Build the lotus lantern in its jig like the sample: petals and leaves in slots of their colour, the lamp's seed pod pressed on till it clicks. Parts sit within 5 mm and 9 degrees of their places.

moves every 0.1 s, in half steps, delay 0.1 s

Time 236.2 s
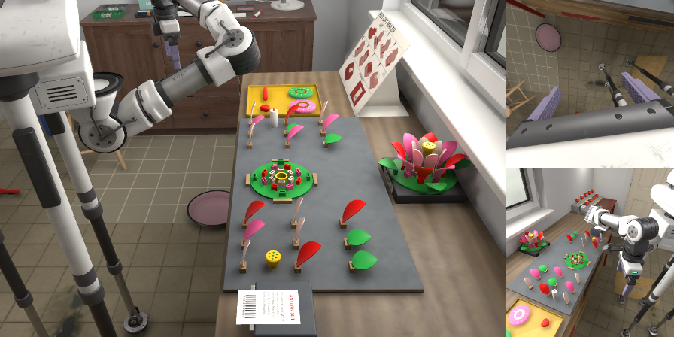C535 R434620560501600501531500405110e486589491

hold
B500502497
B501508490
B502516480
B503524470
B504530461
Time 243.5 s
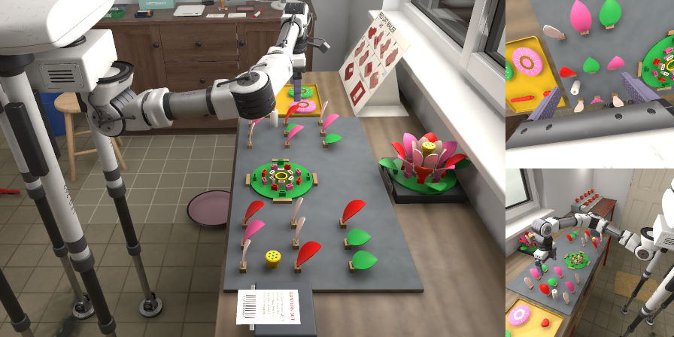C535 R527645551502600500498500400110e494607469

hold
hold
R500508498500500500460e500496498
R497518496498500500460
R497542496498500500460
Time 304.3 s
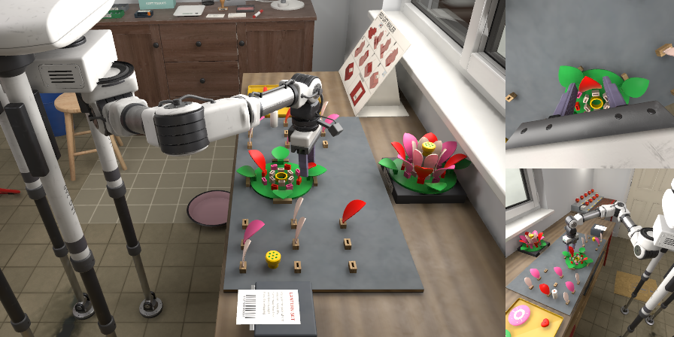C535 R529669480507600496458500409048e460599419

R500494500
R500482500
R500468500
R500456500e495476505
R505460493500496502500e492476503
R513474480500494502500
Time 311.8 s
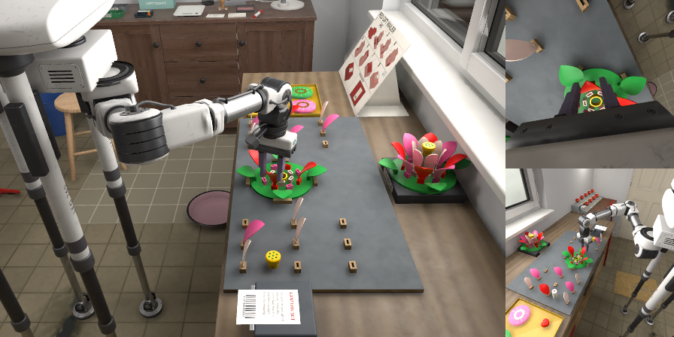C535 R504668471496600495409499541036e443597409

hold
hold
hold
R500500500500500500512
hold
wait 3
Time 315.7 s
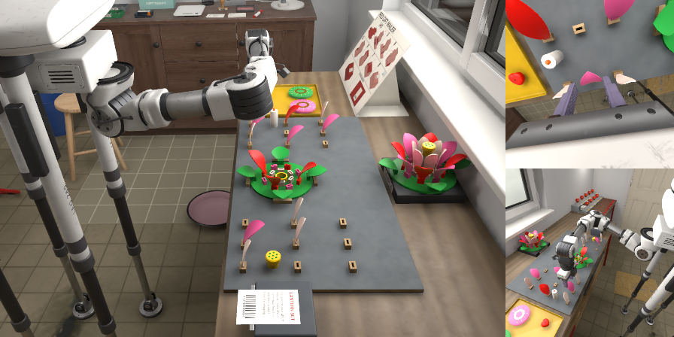C535 R498663553500600498496498400048e492605463

R500510500
R500522500
R500536500e502510500
R500538500
R500528498502500500500
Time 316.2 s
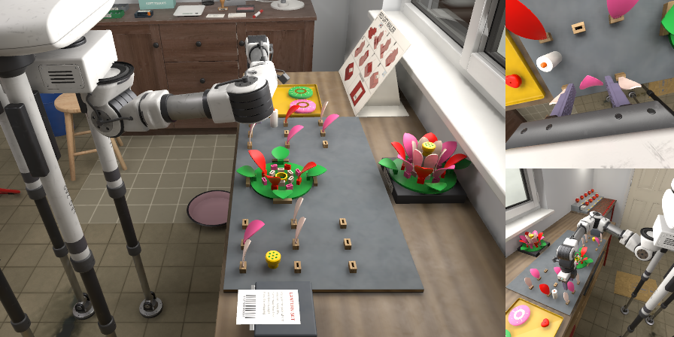C535 R498669553500600499496499400055e492607463

R500516498
R502508500
hold
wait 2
R500498500500500500478
hold
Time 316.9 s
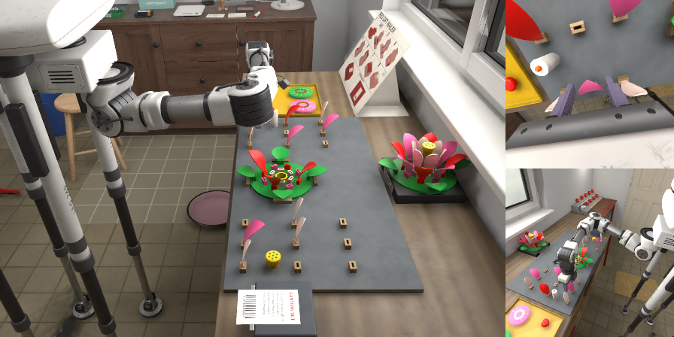C535 R498672553500600500496500400055e492609462

R500500500
hold
hold
hold
R500496498
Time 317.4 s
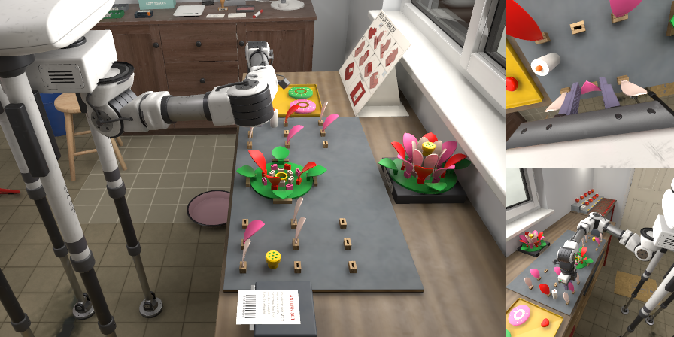C535 R498672553500600500496500400036e492609463

R498484498
R500464500
R500440500
R501418492500490500500e491464495
R503406479500472500500e485458484
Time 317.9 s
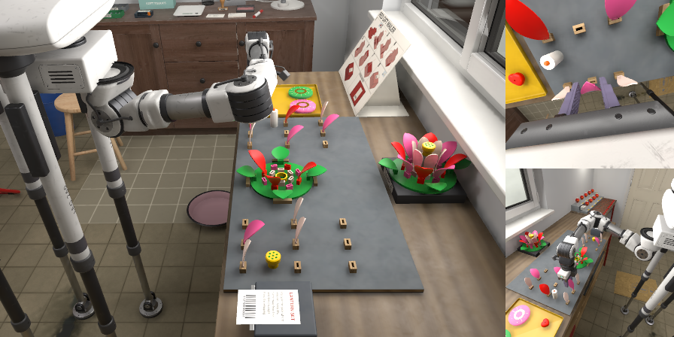C535 R498663552500600500496500400036e492606462

R506412461500448498500e481468467
R509430440502424498500e478492447
R511454425502406498500e477518433
R513478417502396498500e474530425
R513494415504390497500e461514419
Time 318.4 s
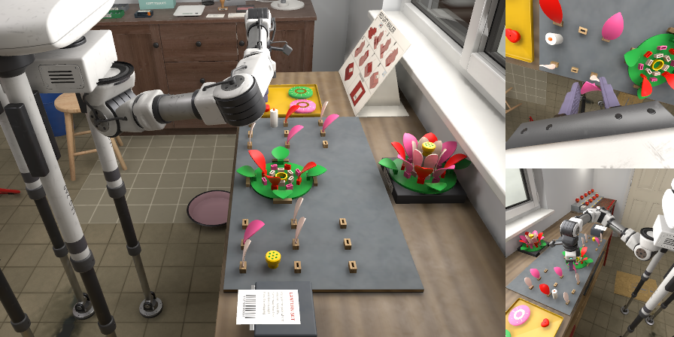C535 R500645539502600501553500415036e487601452

R513500413504390497500e457516422
R511502413504390497500e452510425
R511508415504390497500e453520430
R510524423504398497500e449510435
R508546434502414500500e462526451
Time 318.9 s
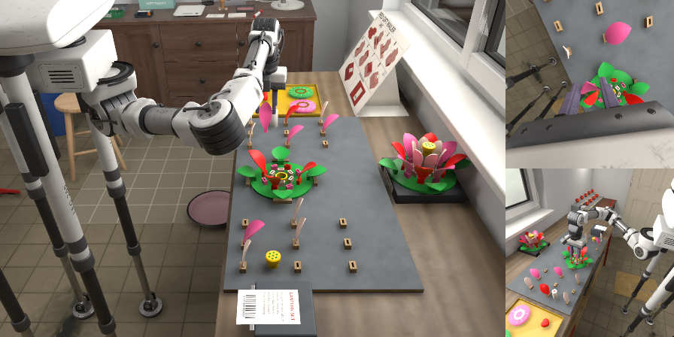C535 R503645517500600505600500496036e476606432

R507564452500438500500e474538464
R504576473500464500500
R502568490500484500500
R499548496
R500526500
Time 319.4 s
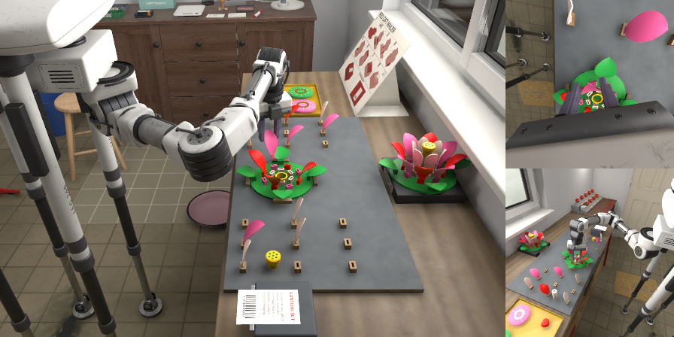C535 R504661508497600505594501535035e470616423

R500510500
hold
R500500500
hold
R502502498496500499500
R503504495486500498500
R505506495484498499500
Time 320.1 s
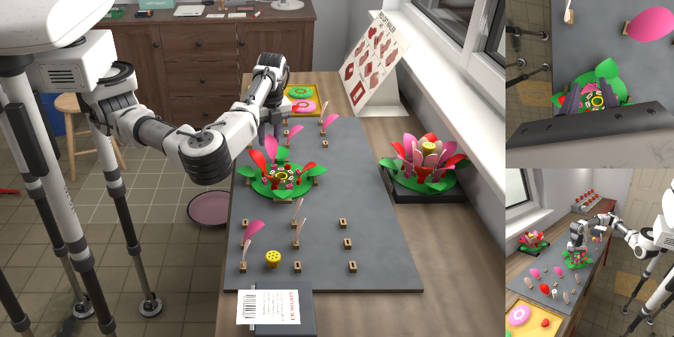C535 R504664508498600505594501535035e470618423

R504508497
R502510498
R500512498
R500514498
R500516498e498500498
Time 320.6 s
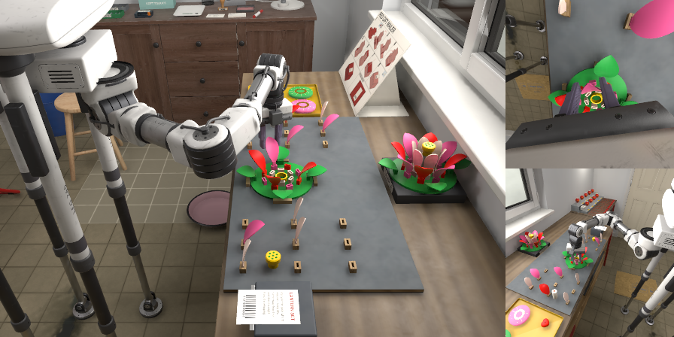C535 R505666507498600497593502536035e472616425

R502514498
R502508500
R500504500
hold
R500502500
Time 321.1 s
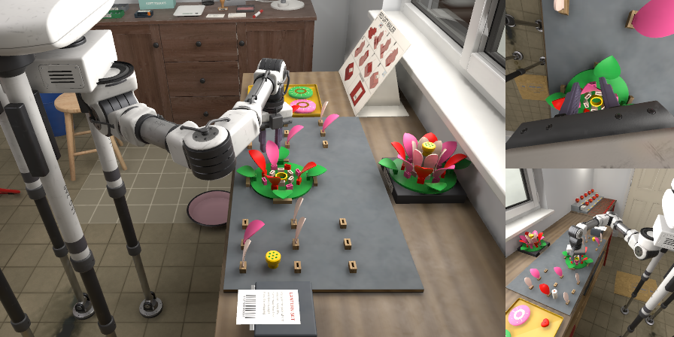C535 R505669507498600497593502536035e472617425

hold
hold
R500502500498500500513
hold
hold
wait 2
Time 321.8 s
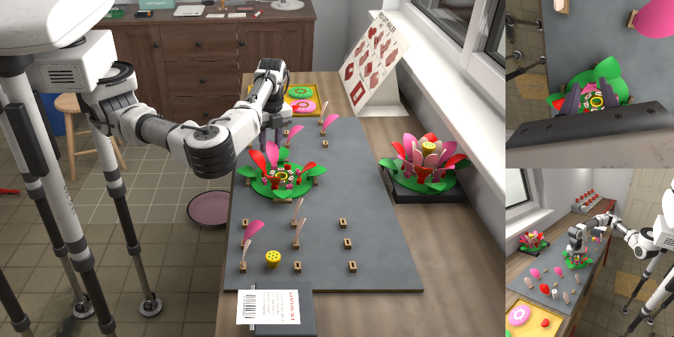C535 R505669507498600496593503536035e472616425

hold
R500492500
R500482500
R500464502502502500500
R501446504
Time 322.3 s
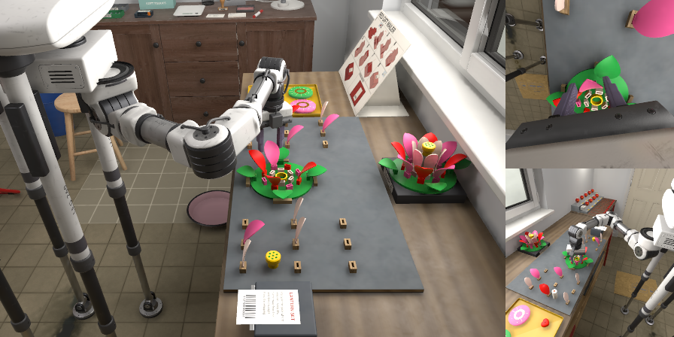C535 R505667507498600496593503536048e472616425

R504444514500514500500
R511458533500530500500
R523478557500552500500e536468549
R531490582500574500500e547466568
R538498599500590498500e554468585
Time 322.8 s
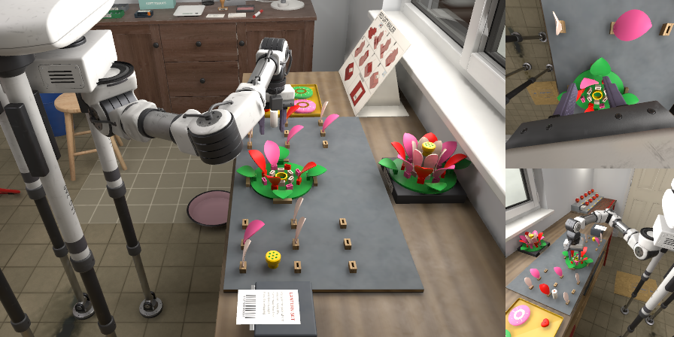C535 R507657513498600498599502515048e476609431

R541500607500598498500e553474593
R544500611502600498500e548476600
R542500611500602498500e542480603
R542500611500602498500e537484608
R544500611500602498500e529484611
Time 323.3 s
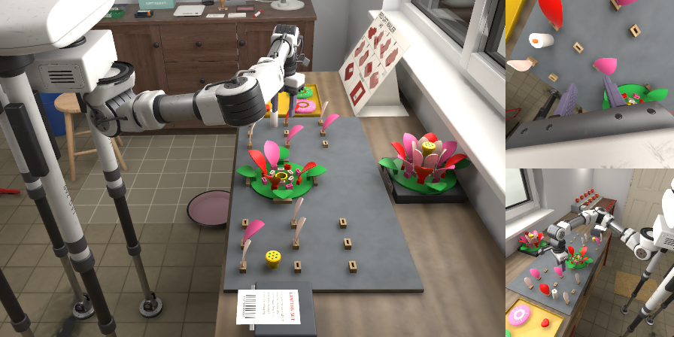C535 R517656540499600499577500436048e489602455

R541500605499598496500e521484606
R537500595497588496500e514490601
R530510574500570498500e511502581
R520528550500548500500e509514555
R512538526500526500500e506520527
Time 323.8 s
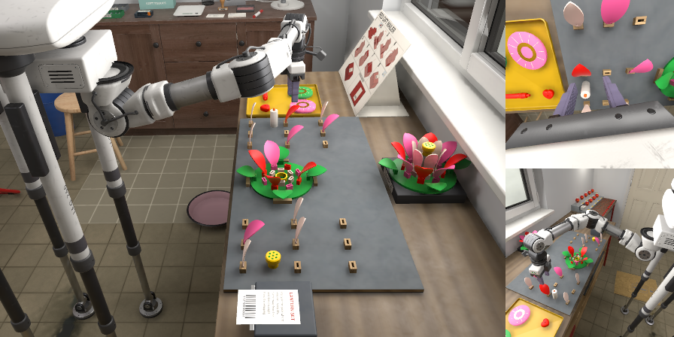C535 R527657565500600498508498400048e494600482

R506536511500510498500e504516510
R502524502
R500512498
hold
hold
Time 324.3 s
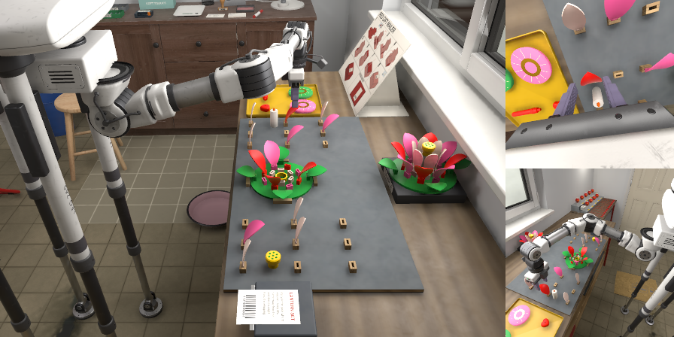C535 R528664569500600498496498400048e495603486

hold
R500506500500500500507
R500514500
R500528500502500500500
R500536500
R500532498
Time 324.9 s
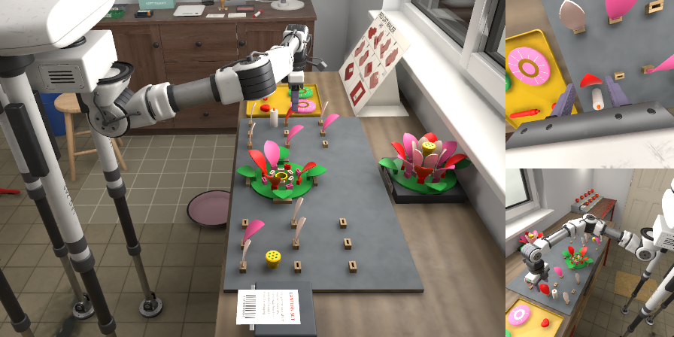C535 R528667569501600498496498400055e495605485

R500522500
hold
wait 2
R500500500500500500478
hold
hold
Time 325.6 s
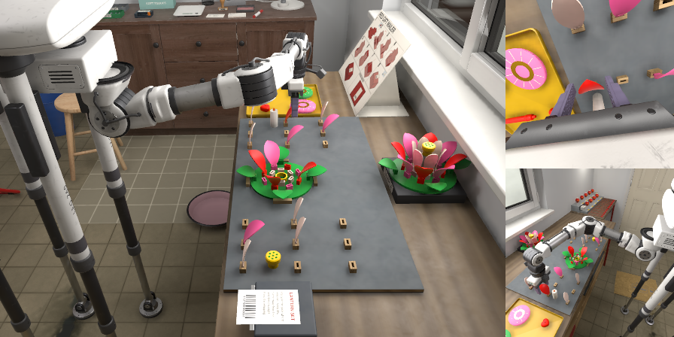C535 R528672569501600499496499400055e496607485

hold
hold
hold
R500498498
R500490498
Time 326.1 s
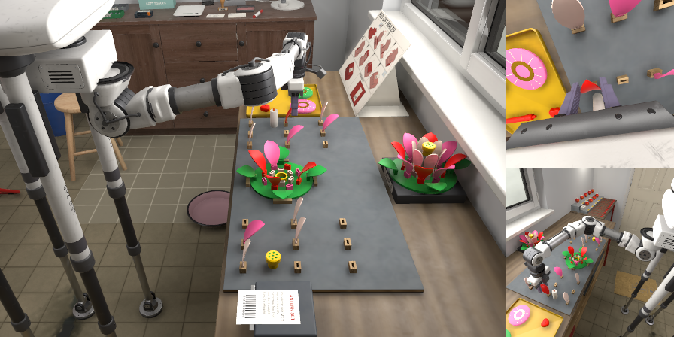C535 R528672569501600499496499400036e496607485

R500474498e498484500
R499452496500498500500e493470497
R498434486500492500500e492464489
R494438464500480500500e491468467
R493452440500468498500e489476441
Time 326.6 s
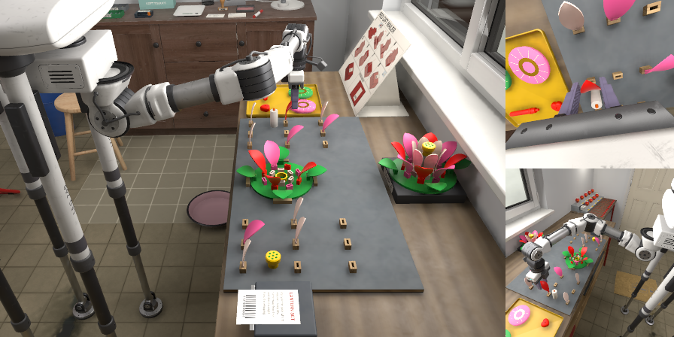C535 R528663567501600499498499400036e495602483

R491474414500454498500e485488415
R488490397500444498500e478494398
R486500387502438498500e473504389
R484500387502438498500e466512388
R484500387502438498500e459514391
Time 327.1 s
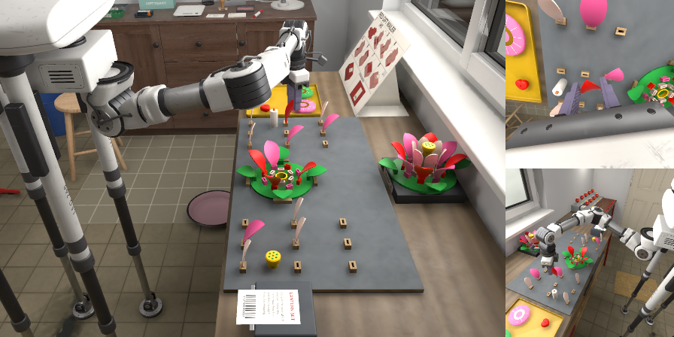C535 R525656546503600500539499408036e490599461

R486500387502436498500e454516398
R487502389502438498500e448518403
R488502395500442498500e445520409
R488500413500452498500e453518430
R492502434500464498500e461516447
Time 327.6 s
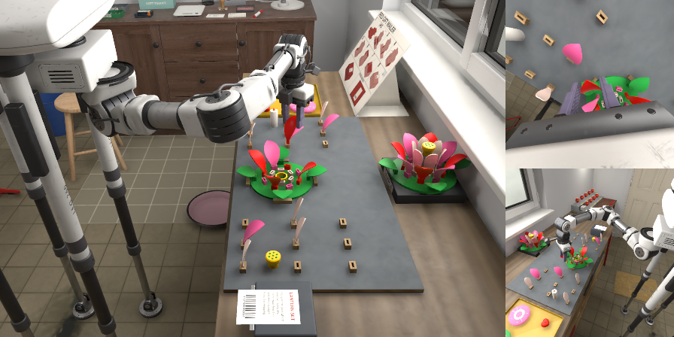C535 R522656517504600503581499441036e478604435

R494514462500478500500e479516471
R497528482500490500500e492520485
R499534496e499514496
R500530500
R500518500
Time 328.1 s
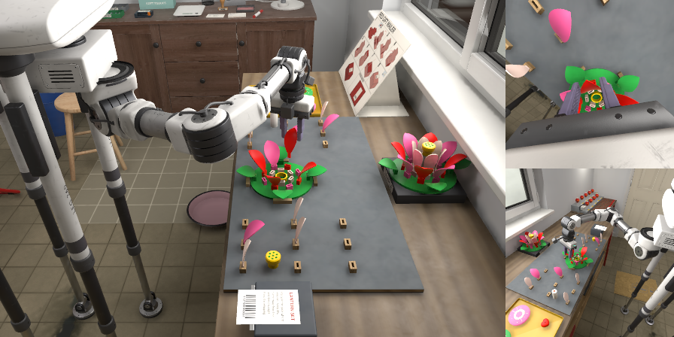C535 R521661507504600504590498457036e472608427

hold
hold
hold
R499500496500498502500
R497504492501498504500
R497506492503498506500
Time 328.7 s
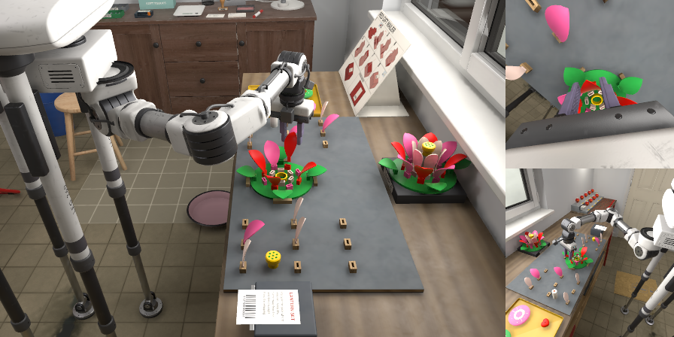C535 R520663507503600504591499458036e472609427

R497506492
R499506496
R498508498
R498512500
R500514498
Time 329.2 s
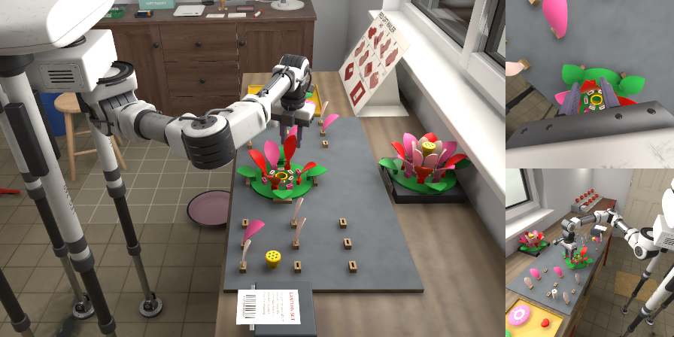C535 R520665506501600506591502458036e472611426

R500514498
R500514498
R500512500
R500508500
hold
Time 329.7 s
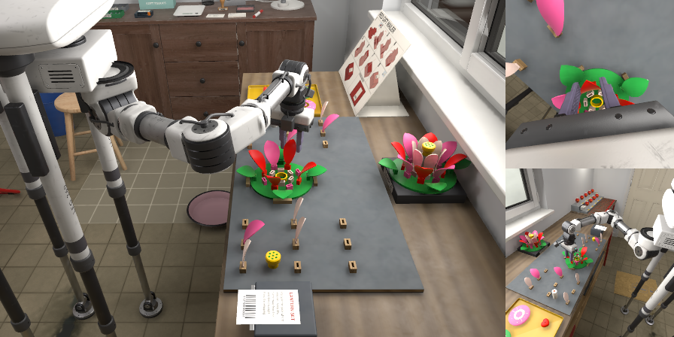C535 R520668505501600506591502458036e471613425

hold
hold
R500500500500500502512
hold
hold
hold
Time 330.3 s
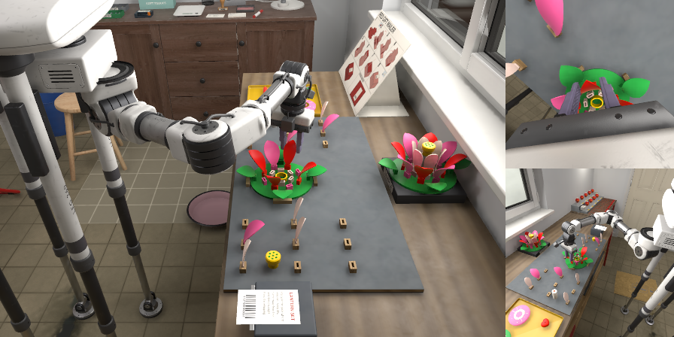C535 R520669505500600506591502458036e472613425

hold
hold
R500494500
R500482500
R500470500
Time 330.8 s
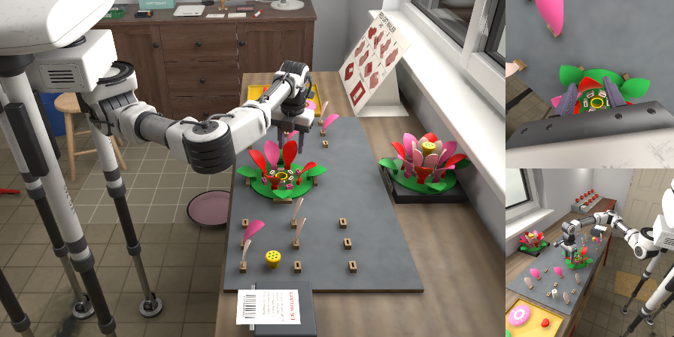C535 R520668505500600506591503458048e472613425

R500460500e499474504
R505464505500504500500
R515480516498512500500
R530494534498524500500
R545500554498540500500
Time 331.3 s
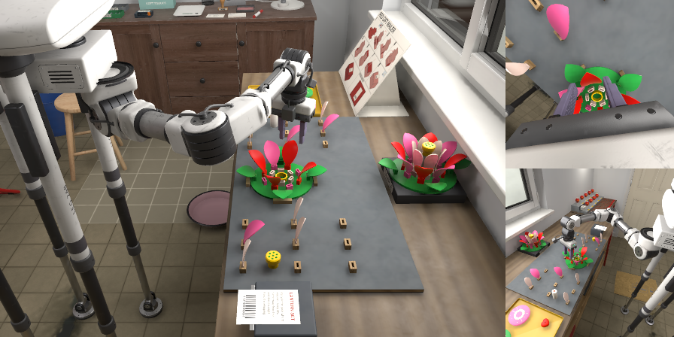C535 R521661507500600505589502455048e472609427

R559500570498554500500
R569500580496562501500e559482592
R574500588496566501500e556482603
R575500590496568501500e551488609
R574500588496568501500e546496616
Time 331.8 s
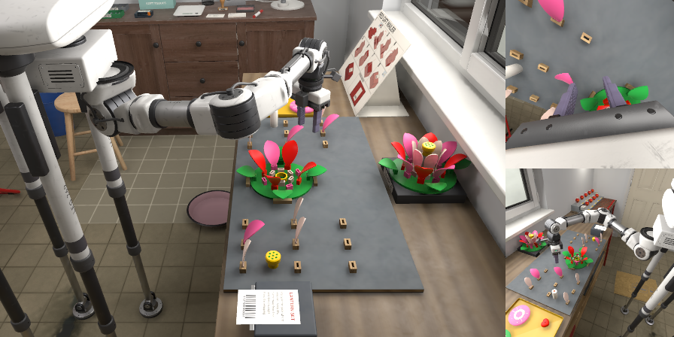C535 R536661525501600502559501420048e486605447

R576500587496568501500e539500623
R570500582498562500500e531504619
R559500570498554500500e518506604
R544500550498540500500
R527502530500524500500
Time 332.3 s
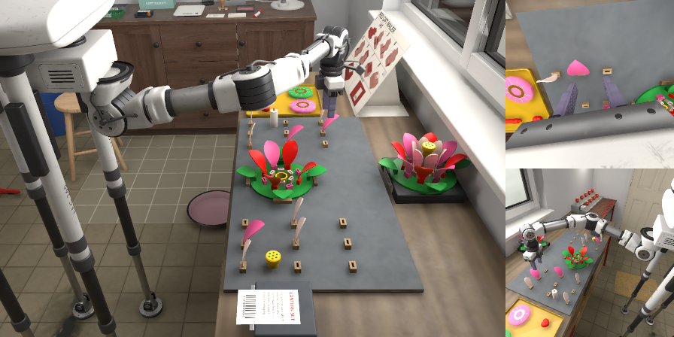C535 R553661546500600498507498400048e495606477

R514508514500512500500
R507516503
R502518502
hold
hold
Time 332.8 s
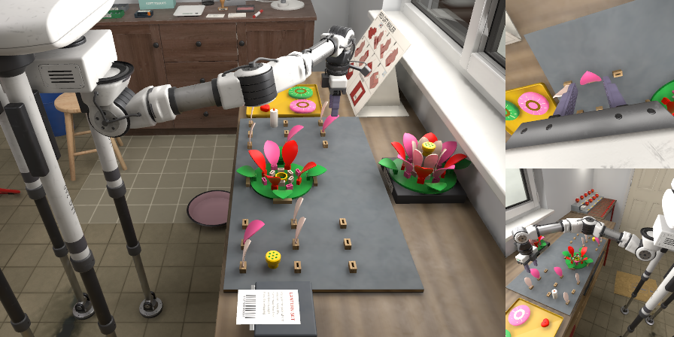C535 R557663550500600498495498400048e496608485

hold
R500508498500500500507
R500516498
R500530500
R500536500
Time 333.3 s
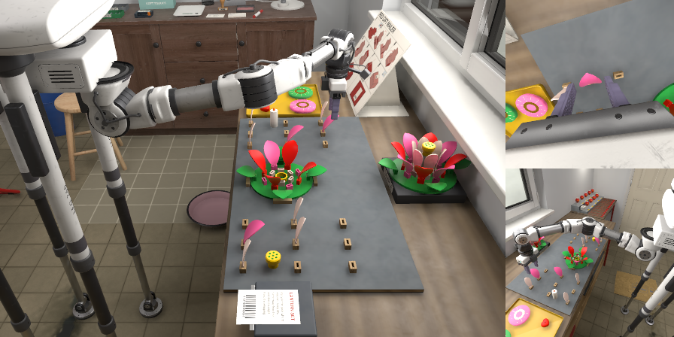C535 R557666550500600498495498400055e496609484

R500534500
R500522500
R500510500
hold
hold
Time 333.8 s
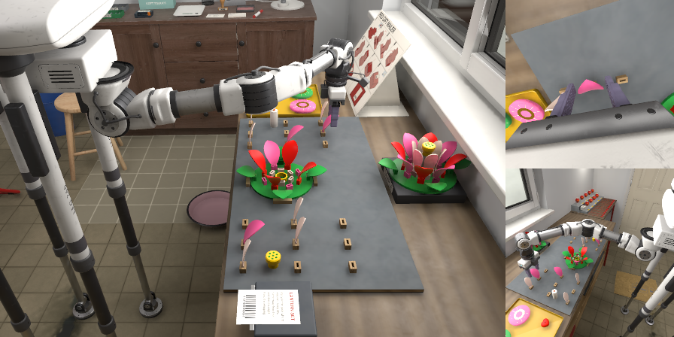C535 R557672550500600498495498400055e496612484

hold
R498500500500500500478
hold
R500500500
hold
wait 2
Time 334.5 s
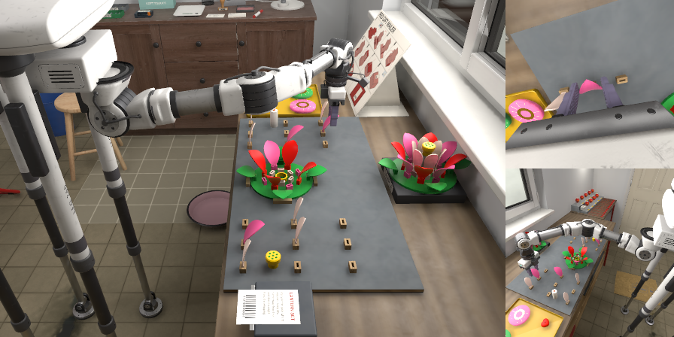C535 R557672550500600498495498400038e496613484

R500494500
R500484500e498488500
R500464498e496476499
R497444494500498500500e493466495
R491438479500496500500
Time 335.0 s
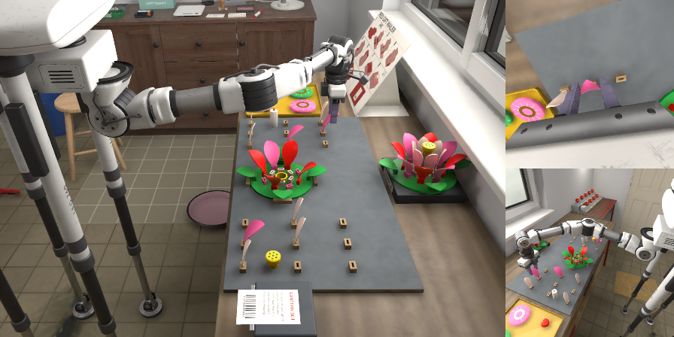C535 R557668550500600498495498400036e496610484

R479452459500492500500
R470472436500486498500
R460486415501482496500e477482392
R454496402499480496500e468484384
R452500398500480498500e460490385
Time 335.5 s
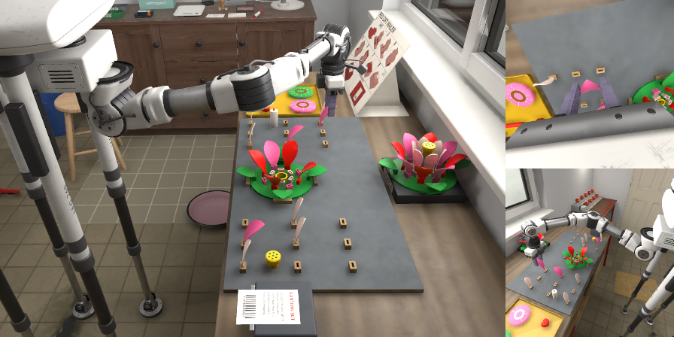C535 R551658537502600498505498400036e493604468

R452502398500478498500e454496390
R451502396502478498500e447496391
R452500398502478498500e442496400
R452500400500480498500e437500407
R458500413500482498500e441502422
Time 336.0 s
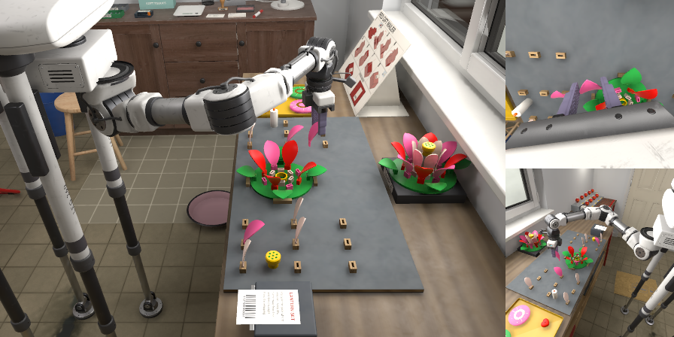C535 R539658511505600500523499403039e480602440

R467500432500486498500
R479506457500490498500
R490514477500494500500
R496520490
R500526498
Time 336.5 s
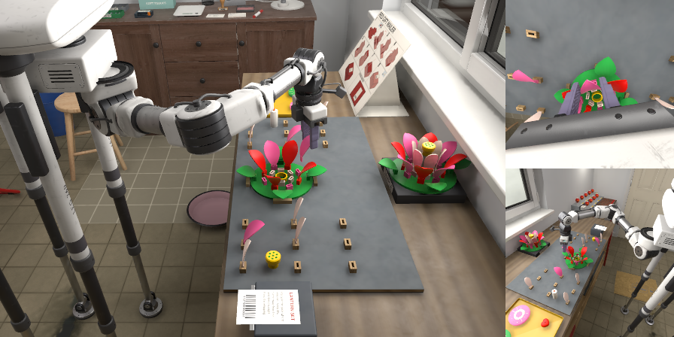C535 R532659496507600501535498406036e470603426

R500522500
hold
hold
hold
R496504499498500500500
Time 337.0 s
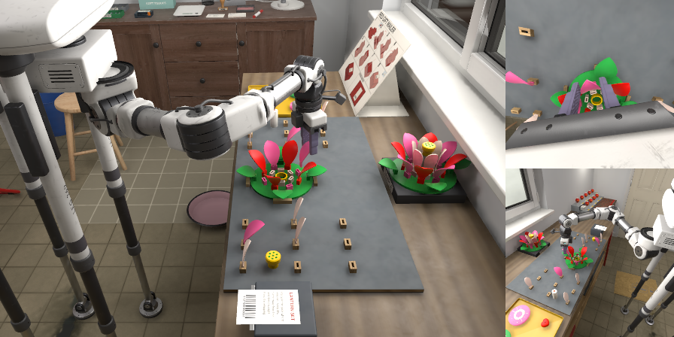C535 R532663496507600501535498406036e470605425

R493506495
R491508495498500500500
R491508495498500500500
R496510499
R500510500
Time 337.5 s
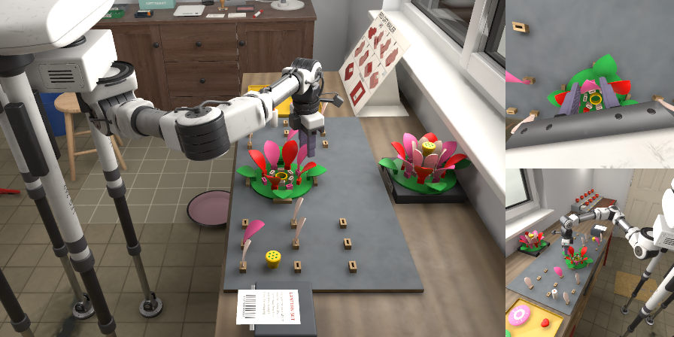C535 R530665495506600499535497406036e469605425

R500510500
R498512498
R498514498e500502500
R498516500
R500512500
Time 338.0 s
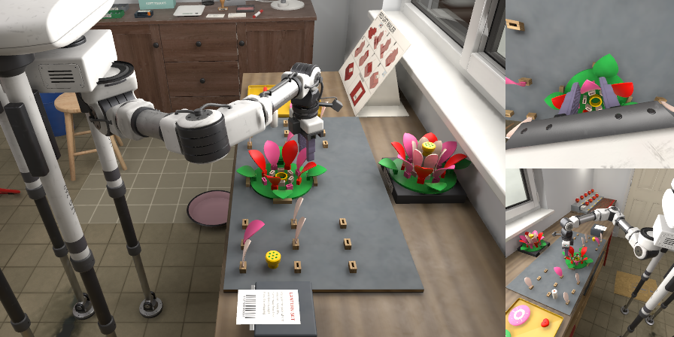C535 R530668494506600499535497406036e469607424

R500508500
hold
hold
R500500500500500502512
hold
R500500500500500500500
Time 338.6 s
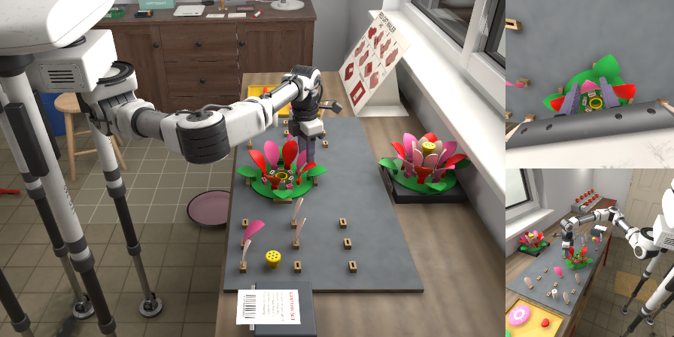C535 R530669495506600499535497406036e469607424

hold
hold
hold
R500494500
R500484500
